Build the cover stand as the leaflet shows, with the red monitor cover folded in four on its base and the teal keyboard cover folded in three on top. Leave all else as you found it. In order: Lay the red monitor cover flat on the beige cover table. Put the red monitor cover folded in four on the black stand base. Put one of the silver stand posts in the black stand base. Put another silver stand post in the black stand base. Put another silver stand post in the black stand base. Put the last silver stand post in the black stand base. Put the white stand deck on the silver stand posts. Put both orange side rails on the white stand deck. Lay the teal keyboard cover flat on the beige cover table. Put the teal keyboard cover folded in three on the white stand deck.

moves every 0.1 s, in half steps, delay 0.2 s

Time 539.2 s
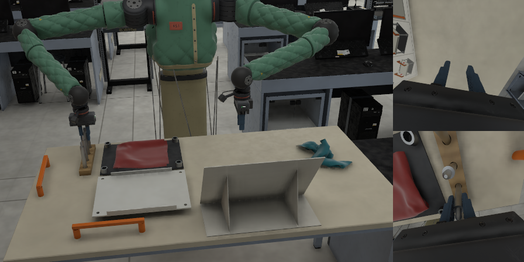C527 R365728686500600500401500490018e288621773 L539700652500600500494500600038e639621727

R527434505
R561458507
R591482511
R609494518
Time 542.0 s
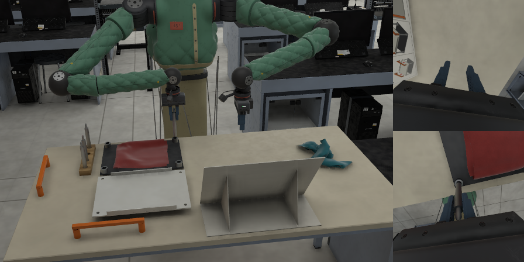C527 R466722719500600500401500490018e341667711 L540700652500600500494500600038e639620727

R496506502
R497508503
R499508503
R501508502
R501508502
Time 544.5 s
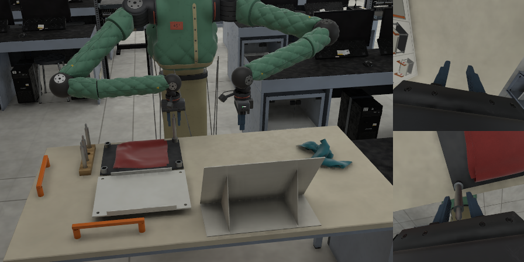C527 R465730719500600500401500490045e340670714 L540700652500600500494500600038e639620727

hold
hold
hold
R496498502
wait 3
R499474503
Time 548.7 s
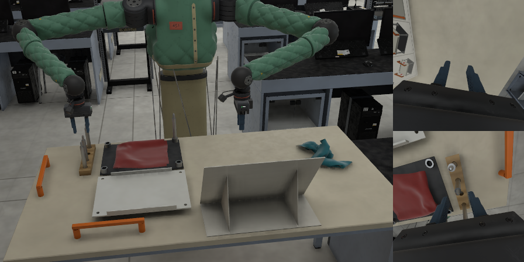C527 R366712671500600500401500490045e289622767 L539700652500600500494500600038e639620727

R503506501
R503518503500498500500
R503536503
R503552503
R503562503
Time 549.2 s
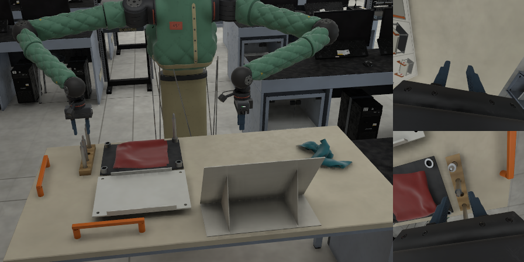C527 R366715671500600500401500489045e290622766 L539700652500600500494500600038e639620727

R503564503
R501550502
R502530504
R502512504
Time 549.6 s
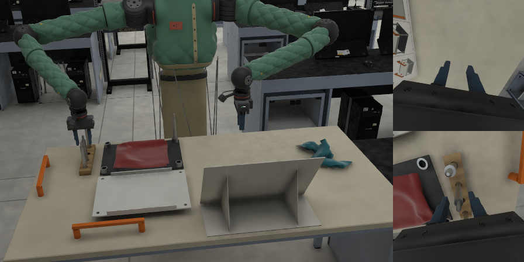C527 R366728671500600500401500489045e291627763 L539700652500600500494500600038e639620727

hold
hold
R501496502500500500460
R501498502500500500460
R503498501500500500463
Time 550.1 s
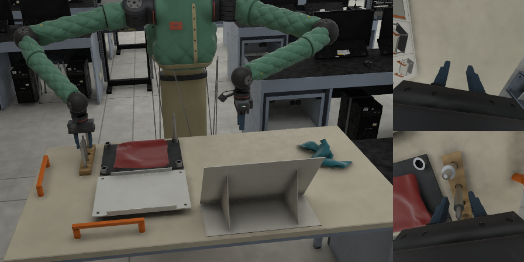C527 R366731672500600500401500489045e292628762 L539700652500600500494500600038e639620727

hold
hold
hold
R501480502
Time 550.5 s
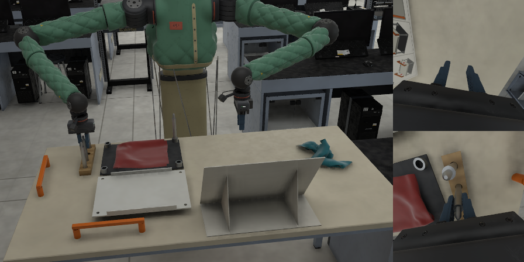C527 R366731671500600500401500489018e292628762 L539700652500600500494500600038e639620727

R501462502
R501438502
R504426505
R511422504
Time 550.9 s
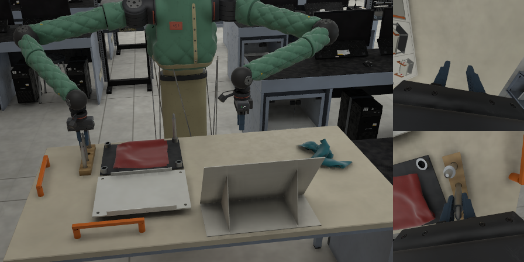C527 R366727671500600500401500489018e291627763 L539700652500600500494500600038e639620727

R526430504
R559458508
R591480511e523522441
R612494510
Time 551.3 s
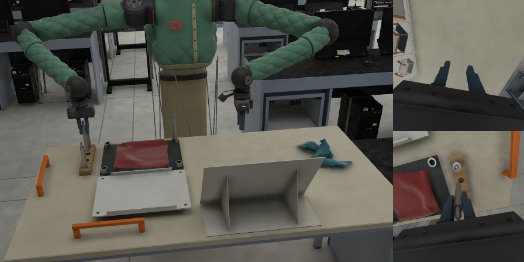C527 R370712672500600500401500489018e290623765 L539700652500600500494500600038e639620728

R614496505
R616498498
R615498491
R615500487
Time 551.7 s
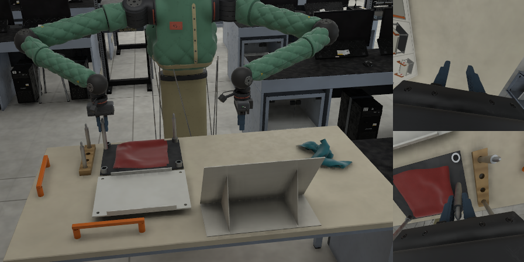C527 R393712673500600500401500489018e295629753 L539701652500600500494500600038e639620727

R617500486e571544401
R617498486
R616498484
R613500483
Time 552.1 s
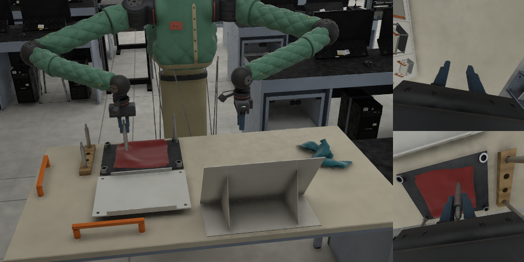C527 R417712669500600500401500489018e307638735 L539700652500600500494500600038e639620727

R613500483
R617498486e594534417
R612498486e595530423
R612500486e596526427
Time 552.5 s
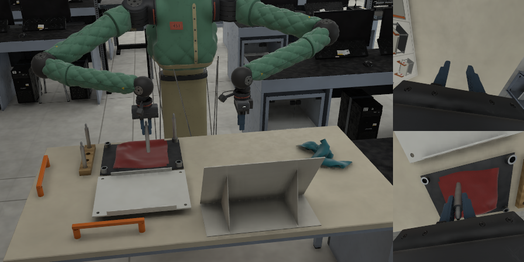C527 R441713665500600500401500489018e323647717 L539700652500600500494500600038e639620727

R604506487
R587520493
R560536501
R535536504
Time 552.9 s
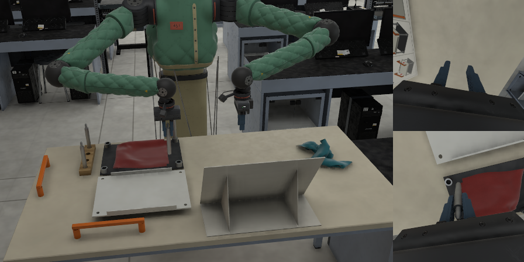C527 R464714662500600500401500489018e342652702 L540700652500600500494500600038e639620727

R520526504
R508514503
hold
hold
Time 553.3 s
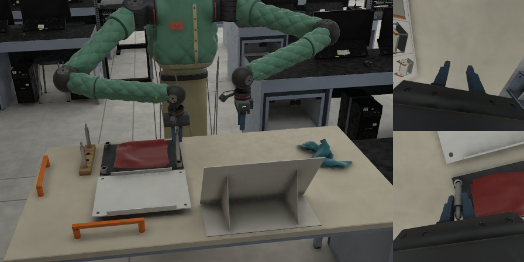C527 R472722662500600500401500489018e351658699 L540700652500600500494500600038e639620727

hold
hold
hold
R496498502
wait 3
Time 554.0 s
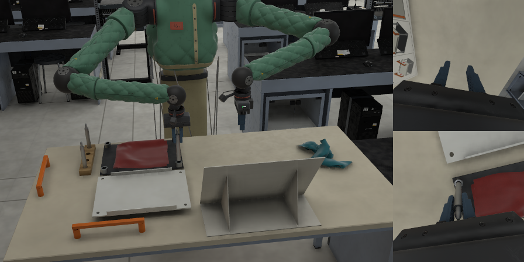C527 R472722662500600500401500489018e351658699 L540700652500600500494500600038e639620727

hold
R500500504
R500502504
R500506504
R499508503
R499508503
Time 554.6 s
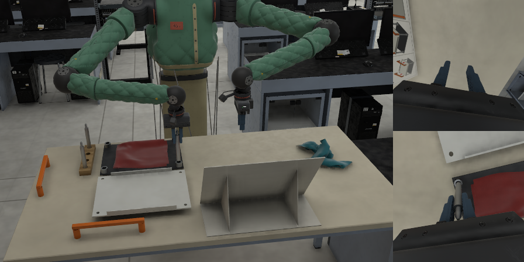C527 R472723662500600500401500489018e351659699 L540700652500600500494500600038e639620727

R498508501
R498508501
R499508503
R499508503
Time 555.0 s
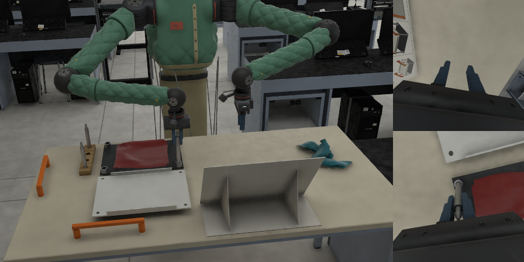C527 R472725662500600500401500489018e351660700 L540700652500600500494500600038e639620727

R499508503
R499510503
R499510503
R499508503
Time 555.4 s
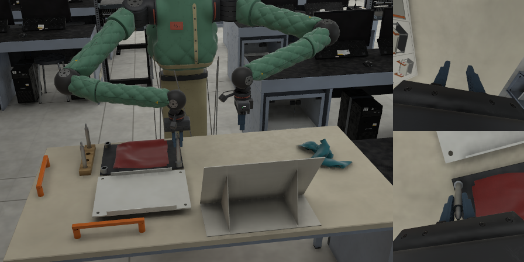C527 R472727662500600500401500489018e352661700 L540700652500600500494500600038e639620727

R499506503
hold
R499496503
hold
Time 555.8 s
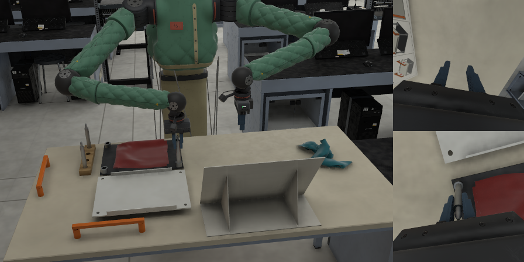C527 R472729662500600500401500489018e352662700 L540700652500600500494500600038e639620727

hold
hold
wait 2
R499498503500500500527
hold
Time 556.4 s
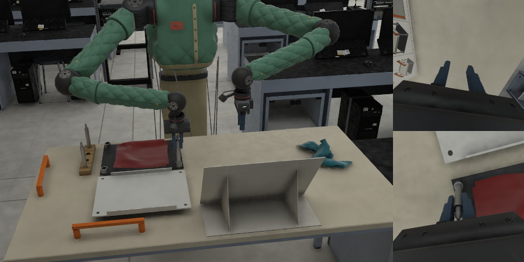C527 R472729662500600500401500489018e352662700 L540700652500600500494500600038e639620727

hold
hold
hold
hold
R498476501
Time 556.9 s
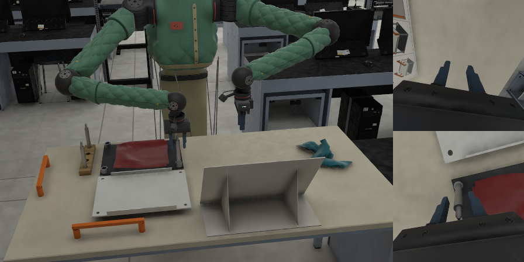C527 R472729662500600500401500489045e352662700 L540700652500600500494500600038e639620727

R498450501
R498420501
R494404505
R475412512e479460497
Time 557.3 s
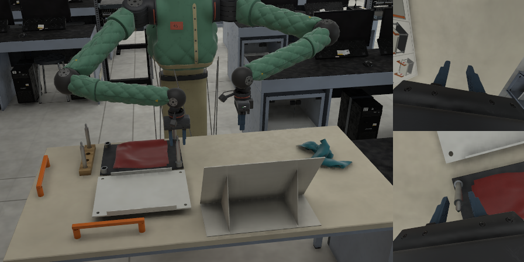C527 R472723662500600500401500489045e351660700 L540700652500600500494500600038e639620727

R448442522
R419470529
R402490536
R395498540
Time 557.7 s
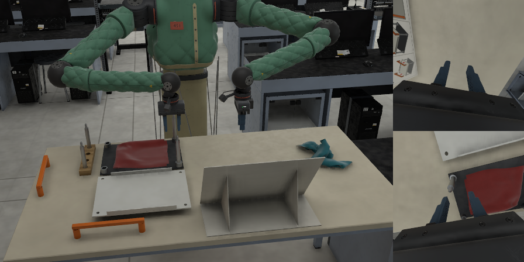C527 R464708665500600500401500489045e345652701 L540700652500600500494500600038e639620727

R394500538e416474565
R394500538
R397500539
R399498540
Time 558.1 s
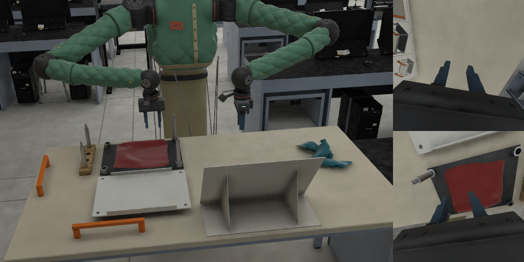C527 R442708673500600500401500489045e326648714 L539700652500600500494500600038e639620728

R397498539
R399498538
R399500538
R399498538500502500500
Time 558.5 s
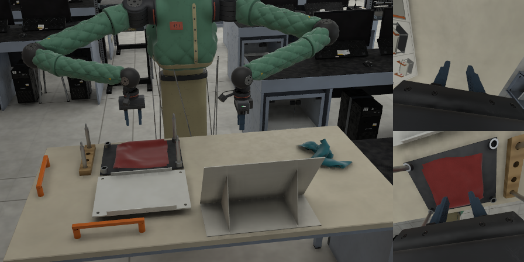C527 R420708681500600500401500489045e309640733 L539700652500600500494500600038e639620727

R399498538
R397498539
R399498538
R399498540
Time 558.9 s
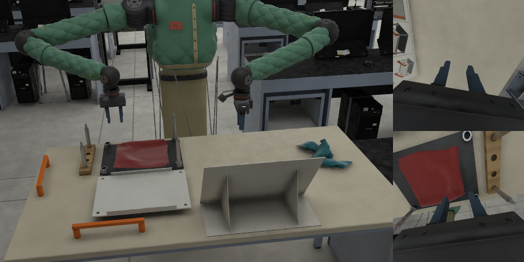C527 R398708688500600500401500489045e295631754 L539700652500600500494500600038e639620727

R399498540
R400502537
R409508533
R433512526
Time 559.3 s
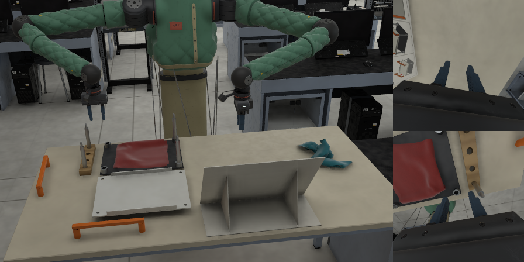C527 R376709696500600500401500489045e287618775 L539700652500600500494500600038e639620727

R454512519
R480506509
hold
R501496502
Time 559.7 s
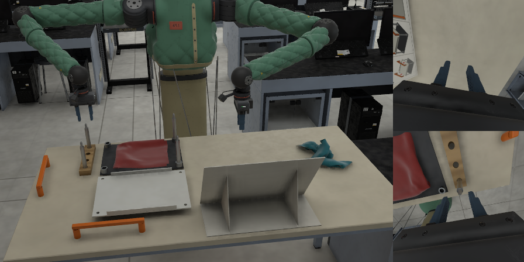C527 R363711701500600500401500489045e284610788 L539700652500600500494500600038e639620727

hold
hold
hold
R503496503
R505496502
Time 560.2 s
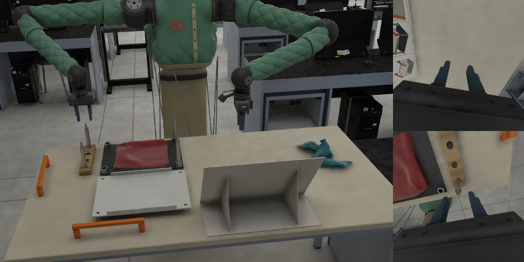C527 R363711701500600500401500489045e284609789 L539700652500600500494500600038e638620727

hold
hold
hold
R502506504
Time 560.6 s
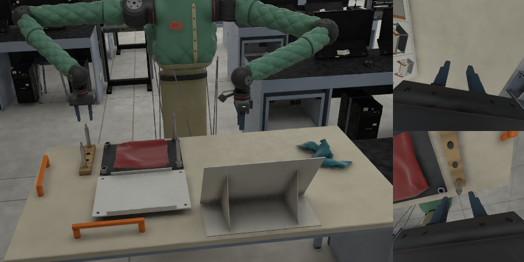C527 R363711701500600500401500489045e284609788 L539700652500600500494500600038e638620727

R502520504
R501538502
R501554502
R502562504
R502564504
